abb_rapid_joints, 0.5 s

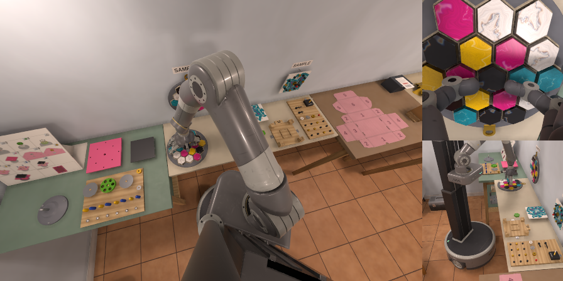R joints -52 47 10 111 -17 25 -60, 297 445 33, -3 5 -100, -53 84 6, 36, tips 0 -32 158, 30 110 167, 0 28 160, -30 110 167. Torso joints 830. Base. Head 19 64. Camera -1 177 878, 41 14 -90, 32 -95 0
MoveAbsJ [-52.4,46.7,9.5,110.8,-17.3,25.3,-59.7], vmax, fine, tool0;
g_MoveTo 36.1;
Set_thumb [0.0,-31.6,157.6];
Set_index [30.3,110.3,167.2];
Set_middle [0.0,27.8,160.2];
Set_ring [-30.3,110.3,167.3];
Set_torso [830.4];
Set_base [0.0,0.0,0.0];
Set_head [18.7,64.2];

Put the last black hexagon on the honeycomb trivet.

MoveAbsJ [-52.4,38.6,10.8,113.7,-18.3,32.0,-60.6], vmax, fine, tool0;
g_MoveTo 61.7;
Set_thumb [0.0,-43.1,167.9];
Set_index [30.3,122.4,158.6];
Set_middle [0.0,41.4,170.7];
Set_ring [-30.3,122.8,158.0];
Set_base [0.1,0.0,0.0];
Set_head [18.6,64.2];
